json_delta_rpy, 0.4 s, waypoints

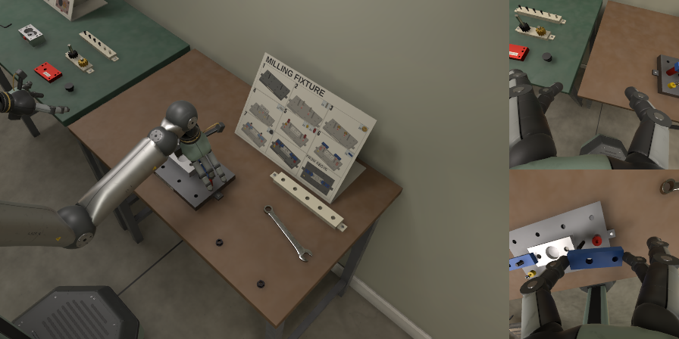R 638 -212 143, 16 2 -99, -19 -98 -5, 80, tips 0 -47 145, 23 83 143, 0 50 147, -23 82 143. L 453 287 174, 75 14 -64, 20 -98 1, 97, tips 0 58 145, 23 -99 133, 0 -56 147, -23 -102 129. Base. Camera 198 -859 1158, 42 41 -81, 70 -71 0

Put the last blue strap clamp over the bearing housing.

{"right": {"position": {"x": 1.4, "y": 24.7, "z": -15.5}, "rotation": {"roll": -1.6, "pitch": 8.6, "yaw": 10.8}, "grip": 0.52, "thumb": {"thumb_x": 0.0, "thumb_y": 5.5, "thumb_z": -0.2}, "index": {"index_x": 0.0, "index_y": 0.4, "index_z": -0.2}, "middle": {"middle_x": 0.0, "middle_y": -8.6, "middle_z": 0.0}, "ring": {"ring_x": 0.0, "ring_y": 0.1, "ring_z": -0.1}}, "left": {"position": {"x": -0.1, "y": 0.2, "z": 0.0}, "thumb": {"thumb_x": 0.0, "thumb_y": -0.1, "thumb_z": 0.2}, "index": {"index_x": 0.0, "index_y": -3.9, "index_z": -3.8}, "middle": {"middle_x": 0.0, "middle_y": -0.3, "middle_z": 0.0}, "ring": {"ring_x": 0.0, "ring_y": 0.5, "ring_z": 0.3}}, "base": {"forward": 0.0, "left": -0.1, "turn_left": 0.0}}
